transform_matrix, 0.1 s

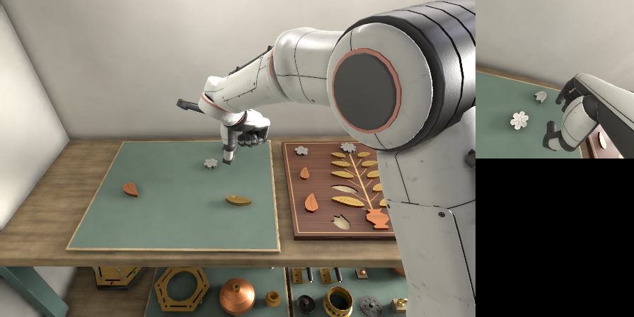R 626 388 50, 2 8 -100, 98 -22 0, 30, tips 23 30 157, 23 102 158, 9 62 105, -14 57 94, -30 55 84. Base. Camera -35 213 605, 74 19 -65, 22 -97 -4
matrix: 0.216 0.976 0.018 0.626 0.973 -0.217 0.077 0.388 0.079 0.001 -0.997 0.050; gripper: 0.030; thumb: 0.023 0.030 0.157; index: 0.023 0.102 0.158; middle: 0.009 0.062 0.105; ring: -0.014 0.057 0.094; little: -0.030 0.055 0.084
base: 0.000 0.000 0.000

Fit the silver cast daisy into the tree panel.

matrix: 0.058 0.998 0.000 0.610 0.997 -0.058 0.041 0.432 0.041 -0.002 -0.999 0.043; ring: -0.014 0.057 0.093; little: -0.030 0.056 0.084
